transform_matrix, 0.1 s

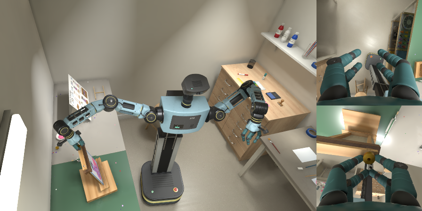R 189 -682 420, -12 32 -94, -89 -46 -4, 21, tips 18 -19 130, 19 19 131, -19 6 127, -19 -7 126. L 339 335 612, 31 0 -95, 26 -96 9, 36, tips 19 26 131, 19 -26 131, -19 -26 131, -19 26 131. Base. Camera 998 -429 1589, -69 18 -70, 13 98 12
right matrix: 0.444 -0.888 -0.117 0.189 -0.831 -0.457 0.317 -0.682 -0.335 -0.044 -0.941 0.420; gripper: 0.021; thumb: 0.018 -0.019 0.130; index: 0.019 0.019 0.131; middle: -0.019 0.006 0.127; ring: -0.019 -0.007 0.126
left matrix: 0.916 0.256 0.309 0.339 0.270 -0.963 -0.003 0.335 0.297 0.086 -0.951 0.612; gripper: 0.036; thumb: 0.019 0.026 0.131; index: 0.019 -0.026 0.131; middle: -0.019 -0.026 0.131; ring: -0.019 0.026 0.131
base: 0.000 0.000 0.000

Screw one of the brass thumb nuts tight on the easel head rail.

right matrix: -0.018 -0.997 -0.078 0.198 -0.944 -0.008 0.330 -0.680 -0.329 0.080 -0.941 0.420; gripper: 0.007; thumb: 0.018 -0.008 0.126; index: 0.019 0.001 0.124; middle: -0.019 0.001 0.124; ring: -0.019 -0.002 0.124
left index: 0.019 -0.027 0.131; middle: -0.019 -0.026 0.132
